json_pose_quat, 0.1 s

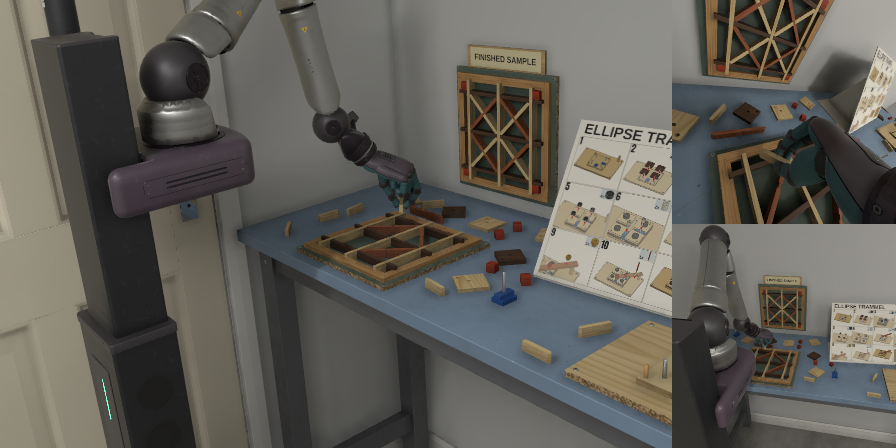R 537 10 955, 19 10 -98, 73 -68 8, 3, tips 15 38 124, 23 56 125, 6 56 125, -10 42 56, -22 41 51. Base. Camera -475 -1225 1508, 53 78 -35, 81 -59 -8
{"arm": {"position": [0.537, 0.010, 0.955], "rotation": [0.007, -0.910, -0.400, -0.110], "gripper": 0.003, "thumb": [0.015, 0.038, 0.124], "index": [0.023, 0.056, 0.125], "middle": [0.006, 0.056, 0.125], "ring": [-0.010, 0.042, 0.056], "little": [-0.022, 0.041, 0.051]}, "base": [0.000, 0.000, 0.000]}

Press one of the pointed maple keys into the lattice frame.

{"arm": {"position": [0.524, 0.021, 0.938], "rotation": [0.009, -0.918, -0.383, -0.104], "gripper": 0.000, "thumb": [0.017, 0.053, 0.119], "index": [0.022, 0.048, 0.123], "middle": [0.006, 0.049, 0.122]}}
